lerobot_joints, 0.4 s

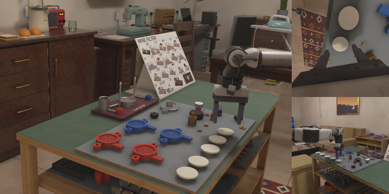R joints 49 86 -91 95 -94 89 -90, 776 -10 67, 0 -1 -100, 69 73 -1, 72. Torso joints 603. Base. Camera 151 978 497, 69 -66 -31, -67 -74 6
{"j1.pos": 48.7, "j2.pos": 86.4, "j3.pos": -91.5, "j4.pos": 95.3, "j5.pos": -93.9, "j6.pos": 89.3, "j7.pos": -89.8, "grip.pos": 65, "t1.pos": 603.3, "forward.pos": 0.0, "left.pos": 0.0, "turn_left.pos": 0.0}

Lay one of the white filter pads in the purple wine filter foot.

{"j1.pos": 48.5, "j2.pos": 84.2, "j3.pos": -92.7, "j4.pos": 95.5, "j5.pos": -96.2, "j6.pos": 88.3, "j7.pos": -89.3, "grip.pos": 65, "t1.pos": 600.8, "forward.pos": 0.0, "left.pos": 0.0, "turn_left.pos": 0.0}
